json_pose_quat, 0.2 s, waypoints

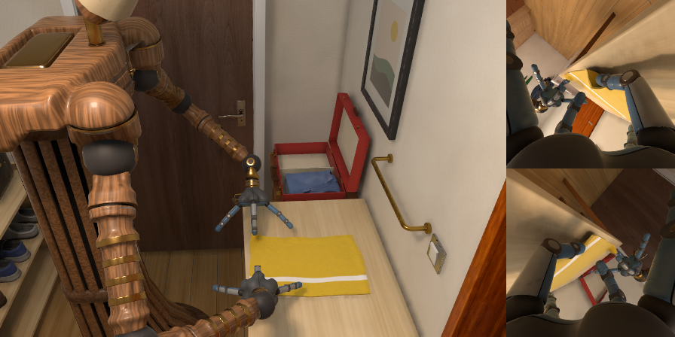R 442 -120 111, 1 77 -64, 1 64 77, 36, tips 0 -28 179, 146 0 157, 0 28 179, -144 0 159. L 446 148 114, -1 -77 -64, 1 64 -77, 36, tips 0 28 179, 146 0 157, 0 -28 179, -146 0 157. Base. Camera 381 -1128 1341, 4 81 -58, 100 -5 -1
{"right": {"position": [0.442, -0.120, 0.111], "rotation": [0.002, 0.007, 0.906, 0.423], "gripper": 0.036, "thumb": [0.000, -0.028, 0.179], "index": [0.146, 0.000, 0.157], "middle": [0.000, 0.028, 0.179], "ring": [-0.144, 0.000, 0.159]}, "left": {"position": [0.446, 0.148, 0.114], "rotation": [0.001, 0.007, 0.906, -0.422], "gripper": 0.036, "thumb": [0.000, 0.028, 0.179], "index": [0.146, 0.000, 0.157], "middle": [0.000, -0.028, 0.179], "ring": [-0.146, 0.000, 0.157]}, "base": [0.000, 0.000, 0.000]}

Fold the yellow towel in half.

{"right": {"position": [0.442, -0.164, 0.121], "rotation": [0.002, 0.008, 0.906, 0.424], "gripper": 0.037, "ring": [-0.147, 0.000, 0.157]}, "left": {"position": [0.446, 0.192, 0.123], "rotation": [0.006, 0.010, 0.907, -0.422], "gripper": 0.037, "index": [0.147, 0.000, 0.157]}}
